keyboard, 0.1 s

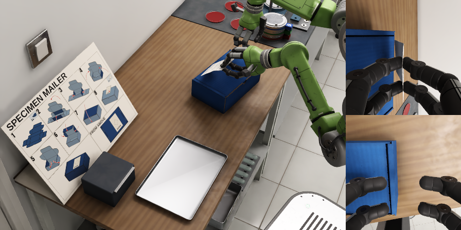R 279 1000 1323, -2 100 2, 64 0 77, 36, tips 19 -26 131, 18 26 130, -18 26 130, -18 -26 130. L 186 960 1156, -71 52 47, -41 -85 33, 0, tips 18 4 146, 18 -6 146, -18 -5 145, -18 5 145. Base. Camera 1129, 0 72 69, 100 0 0

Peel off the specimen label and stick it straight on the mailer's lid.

R> a10 f4 s2 x1 L> d9 f1 w11
